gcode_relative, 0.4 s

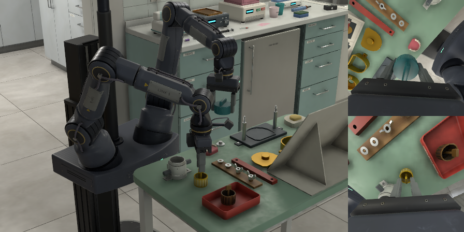R 508 -91 928, 0 0 -100, 76 -65 0, 23. L 409 153 1026, 0 0 -100, -93 -36 0, 61. Camera 1432 -1236 1742, -62 68 -40, 74 67 -1

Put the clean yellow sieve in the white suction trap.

T1 G91 G1 X-0.2 Y-0.4 Z-10.3
T2 G91 G1 X0.0 Y0.0 Z0.0 A0.0 B0.0 C0.0 S47.7
